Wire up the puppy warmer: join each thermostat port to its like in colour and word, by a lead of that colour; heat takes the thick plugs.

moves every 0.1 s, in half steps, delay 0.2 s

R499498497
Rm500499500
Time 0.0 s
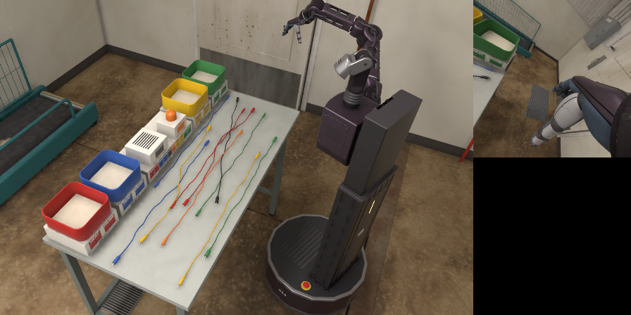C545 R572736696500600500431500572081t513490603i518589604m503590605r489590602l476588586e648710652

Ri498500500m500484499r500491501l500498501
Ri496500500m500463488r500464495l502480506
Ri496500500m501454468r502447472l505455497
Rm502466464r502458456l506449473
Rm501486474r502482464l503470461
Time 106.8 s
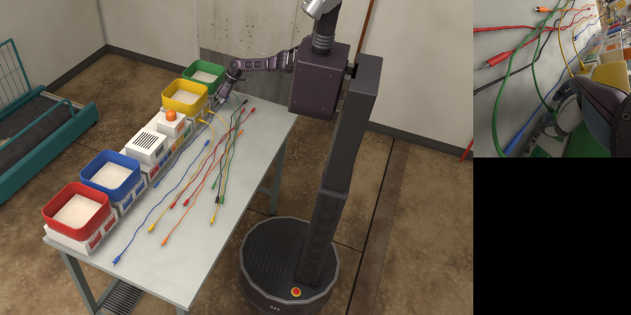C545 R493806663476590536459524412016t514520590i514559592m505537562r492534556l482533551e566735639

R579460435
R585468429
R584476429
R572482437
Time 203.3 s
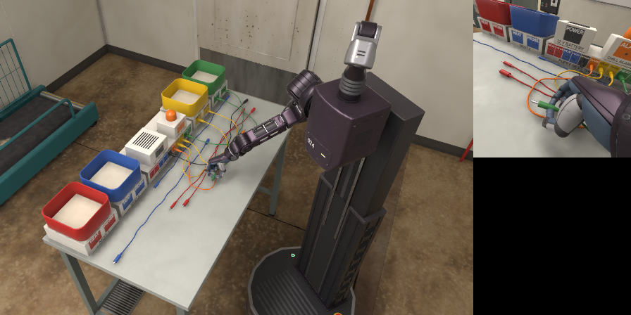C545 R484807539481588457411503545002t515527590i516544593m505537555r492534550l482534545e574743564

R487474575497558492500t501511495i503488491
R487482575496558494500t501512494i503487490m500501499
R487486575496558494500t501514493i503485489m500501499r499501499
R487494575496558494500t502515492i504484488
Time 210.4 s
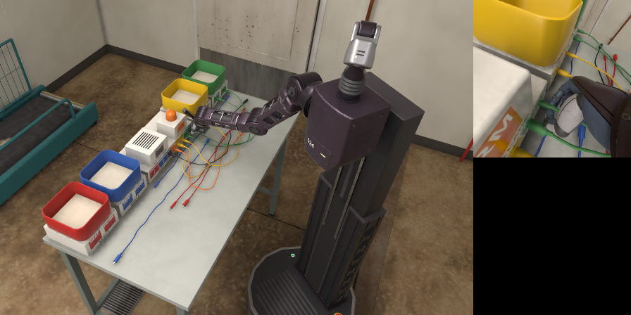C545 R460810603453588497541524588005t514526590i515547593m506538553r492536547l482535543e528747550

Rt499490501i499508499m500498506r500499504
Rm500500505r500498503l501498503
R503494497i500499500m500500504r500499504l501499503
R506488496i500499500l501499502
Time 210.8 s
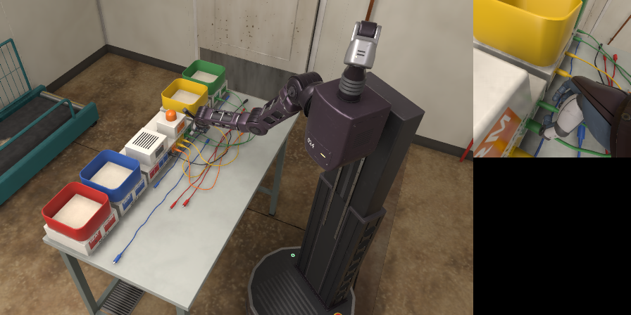C545 R460810603453588497541525588021t514514590i514559592m506536560r492534551l482533547e529747550

R516474492500496500500t500502501r500501503
R530460484502490501500t501507500r500500501l500500501
R550450478504478500500t501507500m500500501r500500501l500500501
R569446470506464500500
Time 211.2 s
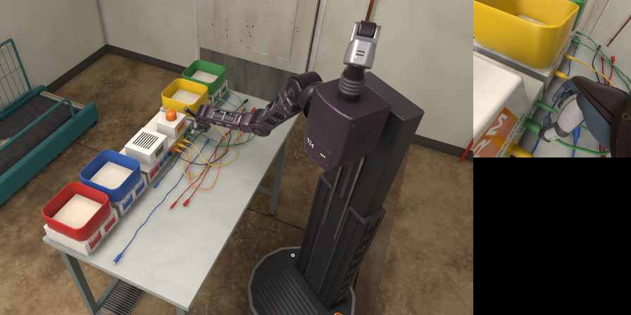C545 R463805601453588496539524589019t514516591i514558592m506536562r492534555l482532549e535750550

R578454467507456499500l500500501e626510520
R582464465508452501500
R569476468506456500500
R551486476504466502500
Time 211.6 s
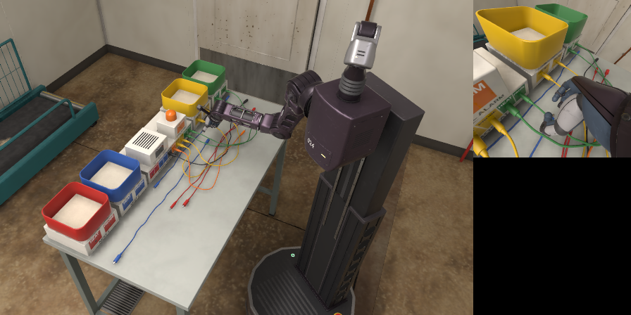C545 R477796595455589488514520597014t514521591i514558592m506536563r492534555l482532550e558753553

R528494485502480501500
hold
R502500496
hold
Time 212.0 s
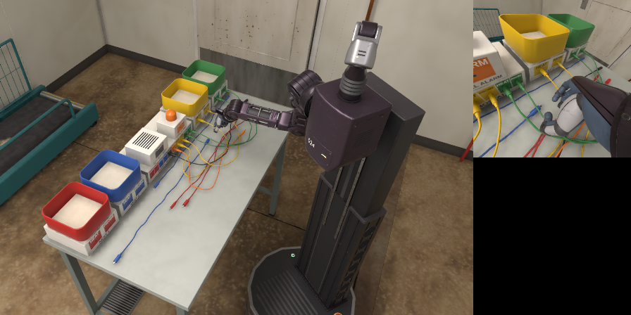C545 R485795592457589483498518598014t514521591i514558592m506536563r492534555l482532550e569751554

hold
hold
hold
R499500497
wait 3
B502501500
B509505500
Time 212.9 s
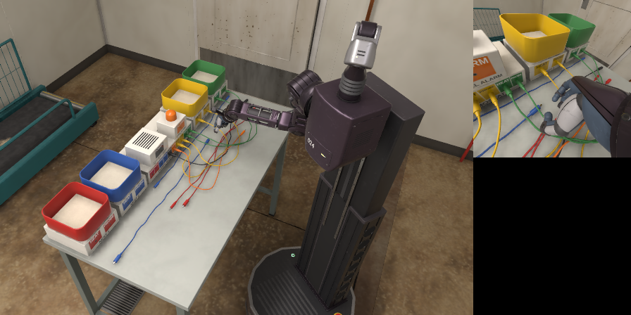C545 R485795592457589483498518598014t514521591i514558592m506536563r492534555l482532550e569751554

B520510501
B530515501
B539519501
B547523501
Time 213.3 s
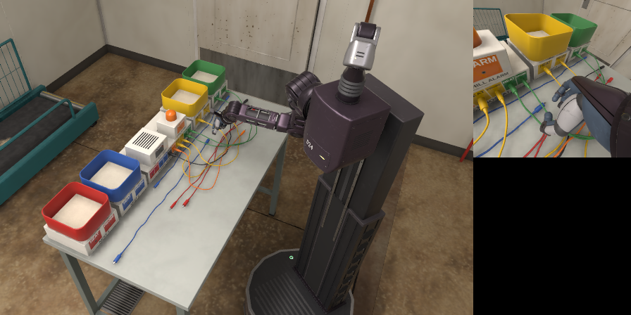C545 R480795586457589483498518598014t514521591i514558592m506536563r492534555l482532550e564751547

B553527502
B557529502
B560530502
B561530502
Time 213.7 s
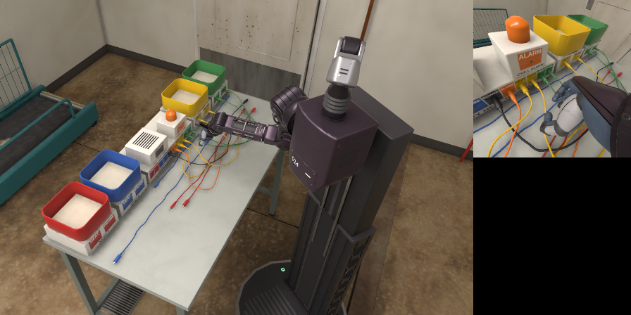C545 R465795565457589483497518598014t514521591i514558592m506536563r492534555l482532550e550751527

B559530502
B556529501
B551526501
B545523501
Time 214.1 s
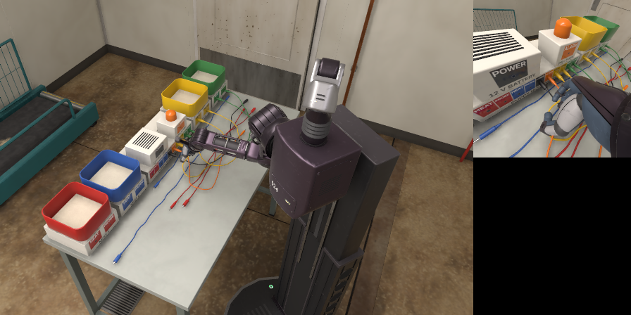C545 R449795541458589483497518598014t514521591i514558592m506536563r492534555l482532550e534751504

B537518501
B527513501
B517508501
hold
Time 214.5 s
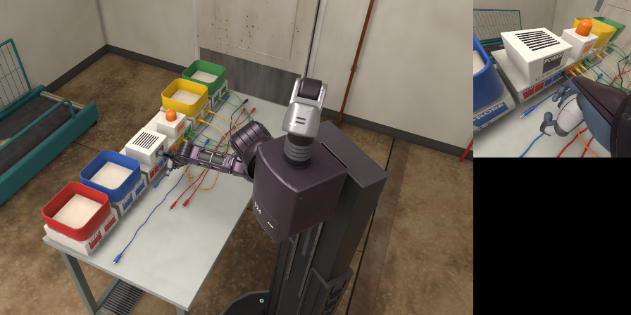C545 R438795525458589483497518598014t514521591i514558592m506536563r492534555l482532550e523751489

hold
hold
hold
hold
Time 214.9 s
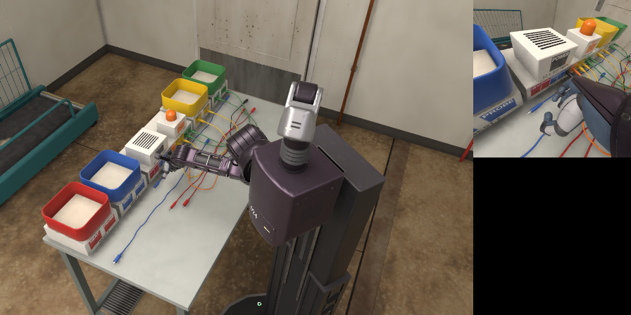C545 R437795525457589482496518598014t514521591i514558592m506536563r492534555l482532550e522751487

hold
R502492494t499490500i499512500
R508484497t498484507i498520510
R512476507500492500500t499481512i499522513
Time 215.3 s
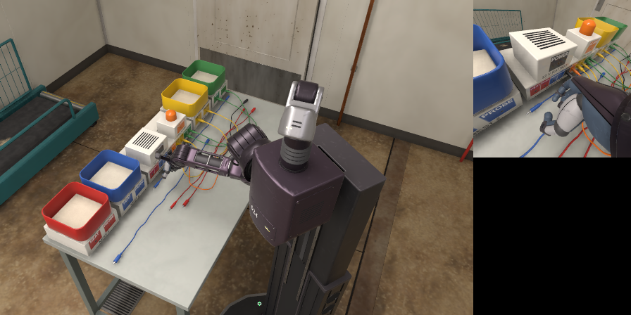C545 R437794524458589482496518598018t514519591i514561592m506536563r492534555l482532550e522751487

R516476519499484502500t501484512
R514486538501470503500t501491506
R510502550501456503500t499497502i500500501
R502506546499446502500t499499500
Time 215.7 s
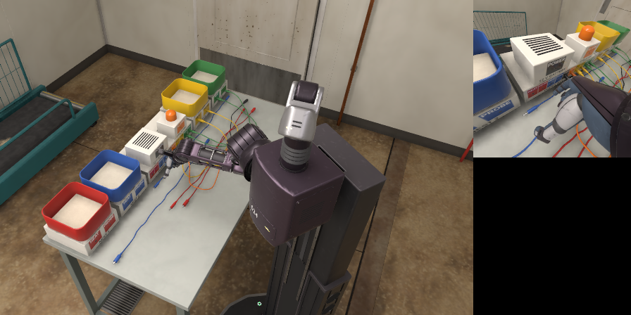C545 R440791528459588478486518597050t514497604i513583605m506536563r492534555l482532550e526747492

R498506532498442504500
R494506510498440504500
R490510494499440502500
R484518481499440502500
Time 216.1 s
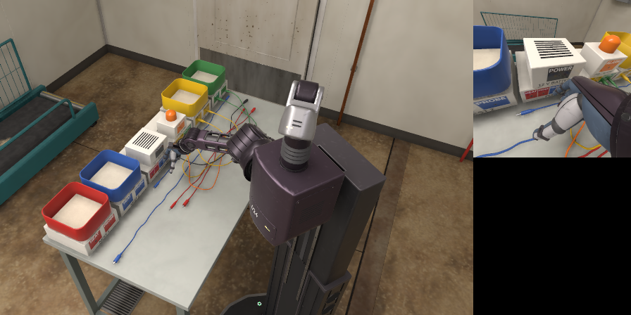C545 R440792534469587463450518585051t513497604i512583605m506536563r492534555l482532550e527735505

R481528473499442502500
R478534469500444500500
R477534467500448500500
R481526473499460502500
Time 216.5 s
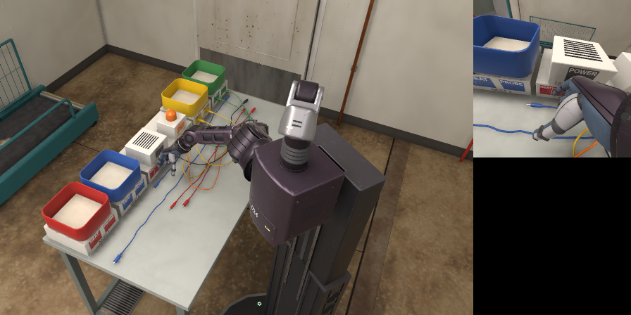C545 R438798530485587453422518559051t513496604i512583605m506536563r492534555l482532550e519731511

R489516480499474502500
R494506489502486501500
R499502493
hold
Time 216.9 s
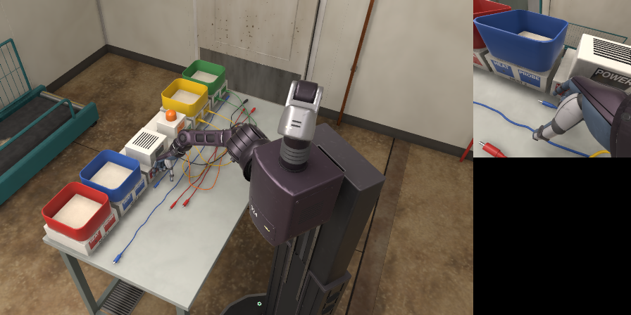C545 R435802526494587451411518542051t513496604i512583605m506536563r492534555l482532550e512733509

hold
R498516499
R498534499
R498544499
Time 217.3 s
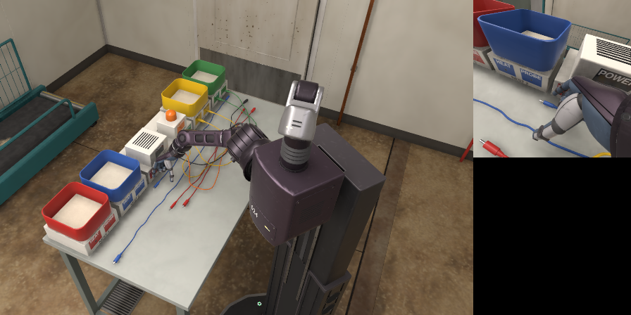C545 R435803526494587451411517541051t513496604i512583605m506536563r492534555l482532550e512734509

R499542497
R506528496
R516514492
R529504486
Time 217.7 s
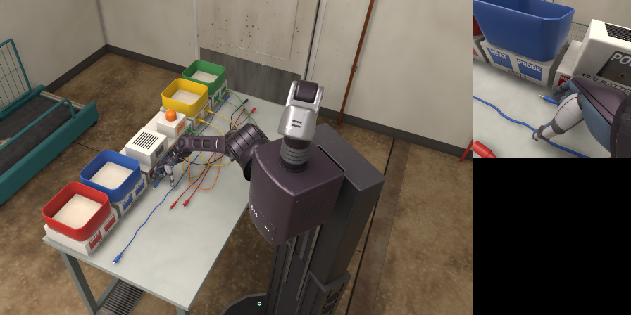C545 R435811526494587451411517541051t513496604i512583605m506536563r492534555l482532550e507738505

R539500479
R539498479
R534498481
R518500488
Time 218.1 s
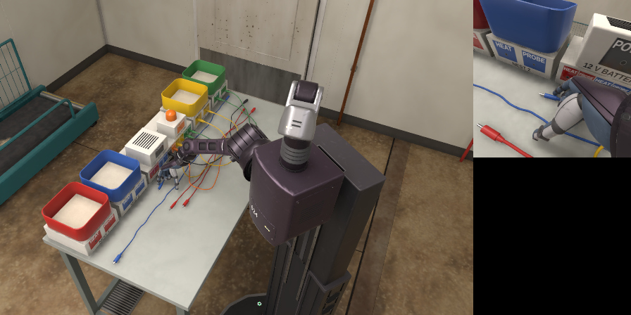C545 R442811524494587451411517541051t513496604i512583605m506536563r492534555l482532550e515738505

R508500492498500499500
hold
hold
hold
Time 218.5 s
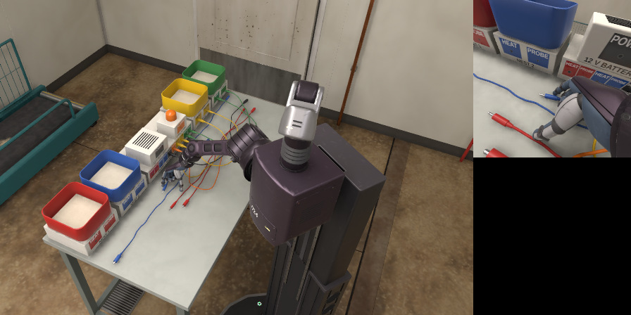C545 R444811522494587451411518542051t513496604i512583605m506536563r492534555l482532550e518738504

hold
R499490497t500504498i500493495
R496480498502500501500t500510492i500488487
R494474500501500503500t500512487i501489487
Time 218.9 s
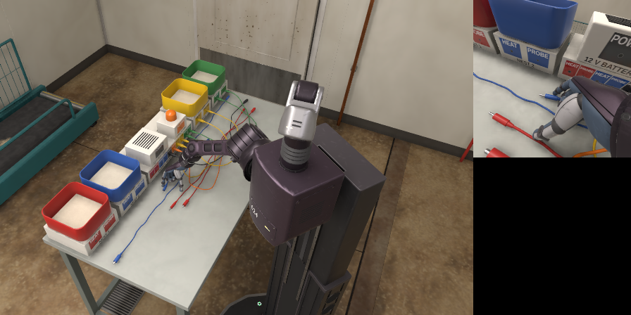C545 R444811522494587451411518541048t513498604i512580605m506536563r492534555l482532550e518738505

R488474502502500505500t500510488i501492491
R483486504505500509500t500509493i501490497
R478500506507500514500t501510497i501493499
R476510505508500516500t500505500i500495500
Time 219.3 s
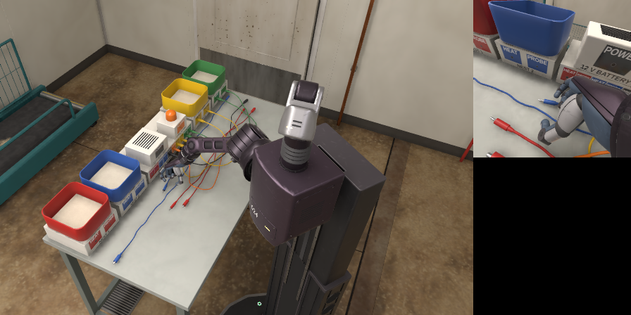C545 R442806523492587452410514542026t513512591i513565592m506536563r492534555l482532550e519736506

R478512506508500516500t500502500i500496500
R481510503505500513500
R486508503505502509500t500501500
R492504499504502506500t500503500i500499500
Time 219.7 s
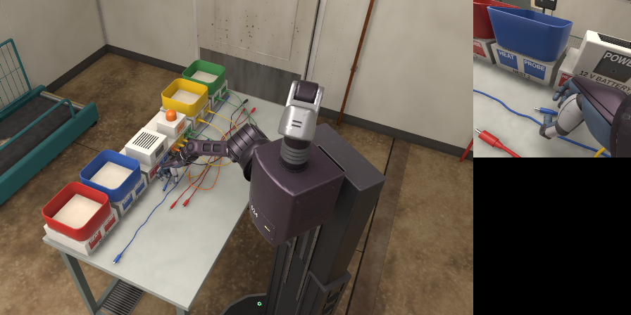C545 R438809525482588456409503542018t514517591i514558591m506536563r492534555l482532550e516740502

R496502498t500501499i500498499
Rt501508498i502491497m500500498r500500499l500501499
Rt500502499i500498499m499500500r499500500l500501500
Rt501509498i501494498m500500498r500500498l500500499
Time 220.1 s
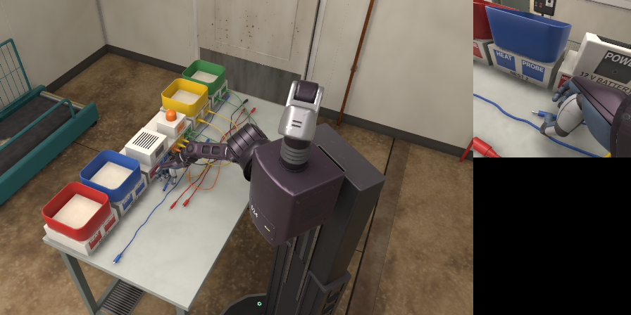C545 R437810525480588458410500543013t514521590i515555590m506536562r492534555l482533550e516742501

R501502498501492498500t501501501i500498502m500500501r500500501l500500501
R502506501499478497500t501502501
R500510500498468499500t500501502i500497502
R498516499500468500500t500503501i500496501
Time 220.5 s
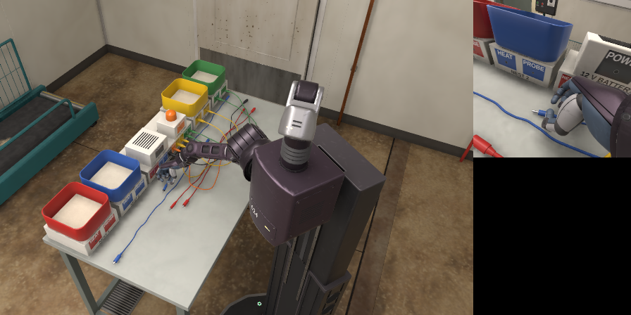C545 R437810525483589457407501537005t515526590i515551591m505536562r492534555l482533550e513741501

R498524499500476500500t500503500i501495500
R501528498t500504500i501495500
R502522496500494500500t500504500i501495500
R502512496t500504500i500499500
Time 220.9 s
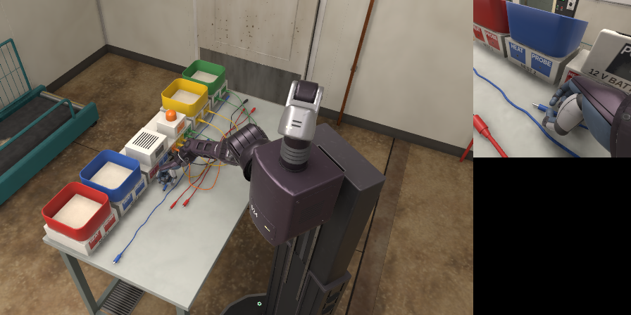C545 R437815526490588454402500521000t515529591i516545592m505536562r492534556l482533550e500741501

Rt500504498i500497498m500500499r500500499l501500499
Ri500496498m500500498r500500498l501500498
R502512496
Ri500497500m500500498r500500498l500500498
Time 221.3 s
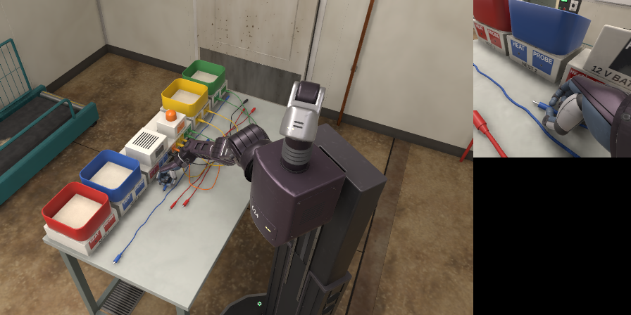C545 R437815526490588453402500520000t515528591i516545590m505536561r492534555l482533549e497740501

Rt500506497i500499501m500500498
hold
Rt500508496i500500501m500500498r500501498l500501498
hold
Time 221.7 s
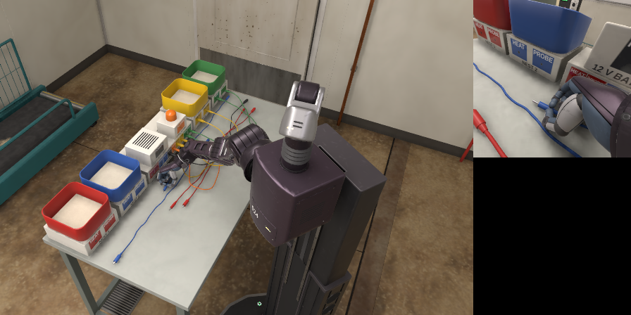C545 R437816526490588454402500520000t515527591i517540587m505536559r492534553l482533548e496740501

Rt500509495i500498501m500500498r500501498
R502504496t500510495r500501498l500500499
R503498499i500498501m500501499
R502488501t500511495i500497501m500501499
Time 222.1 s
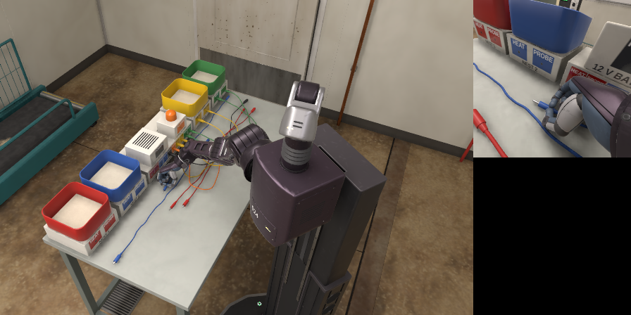C545 R437816526491588454402500520000t515528591i517539586m506536557r492535550l482534546e496740500

R501470498t501512494
R499452487t501512494i501494497
R497438460501500503500t502511494i501492495
R494436437502500505500t502511494i501491494m500500499r500500499l500500499e588490512
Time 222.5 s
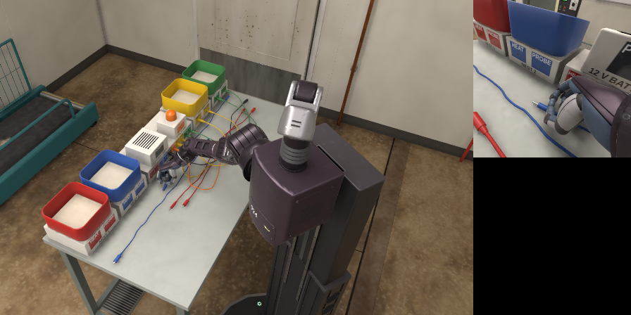C545 R437811526491588454402501520000t514533589i518540590m505537556r492535550l482534545e505740502

R494456446t502512494i502490494
R494480472t502513493i502490493m500500499
Rt503514492i503489492m500500499
Rm500500499r500501499l500501499
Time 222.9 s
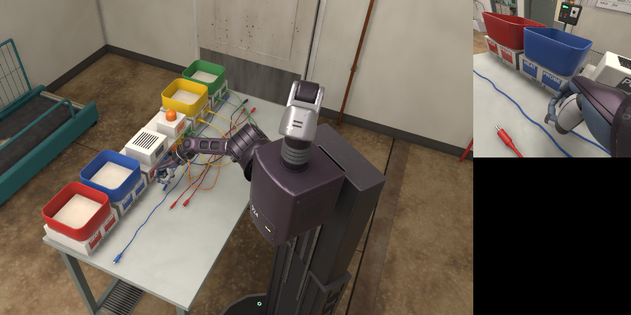C545 R436803517489589455402498520000t514533590i516541591m506537555r492535549l482534544e517739504

Rt502508495i502494495m500500498r500501498l501501498
R502498496t501503499i501499499m500500498
Rt501501499i501500499m500501499l500500499
Rt501500499i501500500m500500501r500500501l500500501
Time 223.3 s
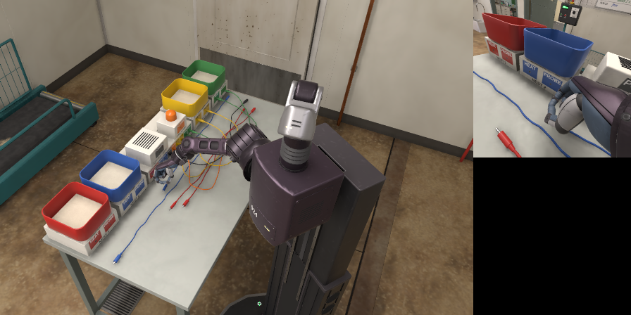C545 R436803517489588454402498520000t514533590i516541590m506537553r492536547l482535543e517739504

Rm500500503
R500504504t500499499i499502500m500499503l501499502
R502510512500502500500t500494501i499508501m500499505r499500503l501498503
R503520523501506498500t500489501i499515501m500499506r500499504l500499505
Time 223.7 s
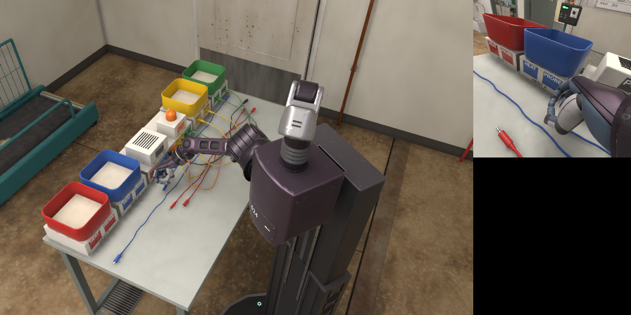C545 R436803518489588454402498520000t514531590i517543590m506537556r492536548l482534544e517739504

R506528533499508497500t500489502i498514501m500500505r500499503l500499504
R506528533499508497500t500494500m500500504l500500503
R505522526r500500502
R503512514501502498500l500500501
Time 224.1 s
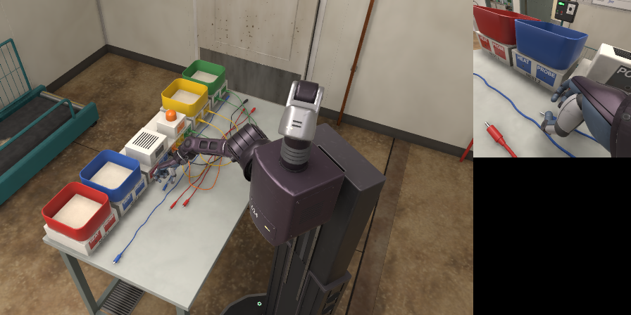C545 R437808523488588454403500524014t514521591i515558592m506536562r492535552l482533549e512740503

R502504505
R500500500t500501500i499499500r500500501
hold
Ri500499500
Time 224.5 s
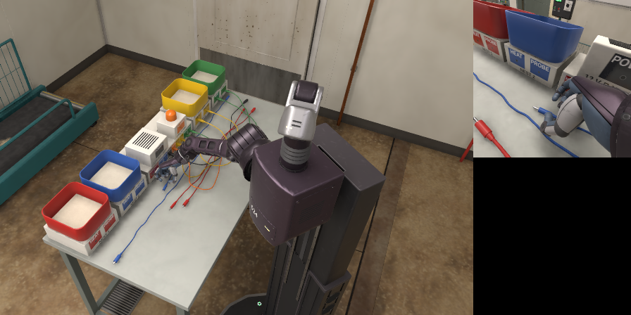C545 R437809526488588454403500525014t514521591i514558592m506536563r492535554l482533550e509740503

R499504497t501504500i501495500r500499501
R497518497502502501500t500504500
R494530498t500504500i500495500r500499501
R494536498i500495500
R496530498t500502500i500495500
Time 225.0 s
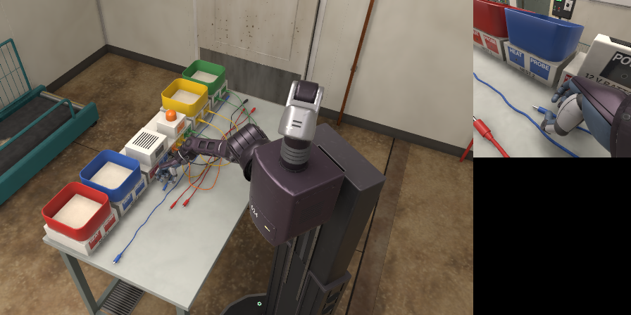C545 R437812526488588455403500526008t515525591i515553592m506536563r492534555l482533550e506741501

R499520497t500502500i501495500
R502508496t500502500i501495500
R502502496501500498500t500501500i501495500
Rt500501499i500497498m500500499
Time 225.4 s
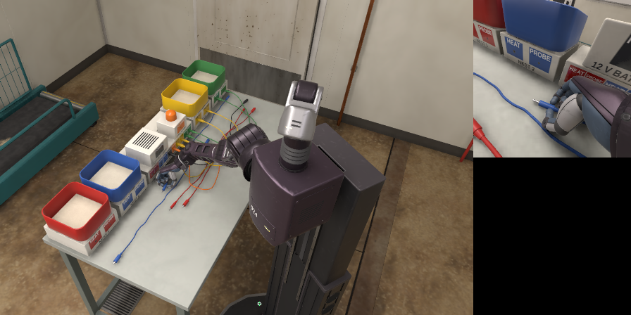C545 R436817526487588455404500526003t515527590i515548592m506536563r492534555l482533550e499741500

Rt500506497i501494496m500500498r500500498l500500498
Rt501510494i502491493m500500497l501500498
R502502496t501510495m500500497r500500497
Rt501512495i502490495m500500497l501501498
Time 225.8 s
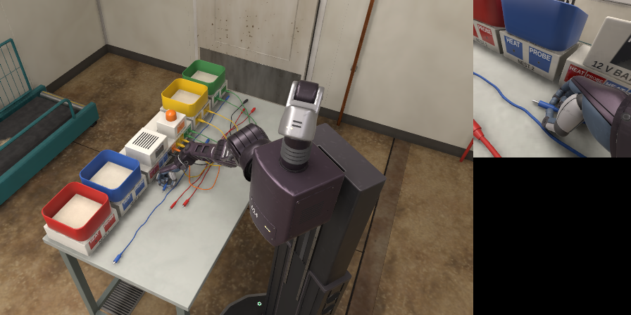C545 R436817526488588455404500526001t515528590i516546591m506536561r492534554l482533549e499741500

Rm500500497r500500498
Rr500500498l500500498
Rm500500497r500500498l500500498
R501496498t501515492i503486491r500500498
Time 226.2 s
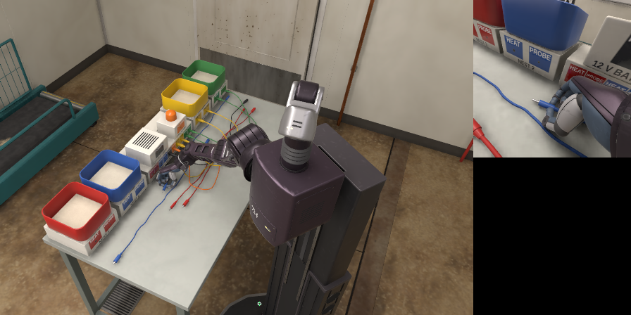C545 R436817526488588455404500526000t515528590i516545591m506536557r492534551l483534546e499741500

R502488501t501516492m500500497r500500498l500500498
R503472499i503485491r500501498l500501498
R502456490498500499500t501511495i502489494m500501498
R500444468496500498500t501508497i502492496r500501499
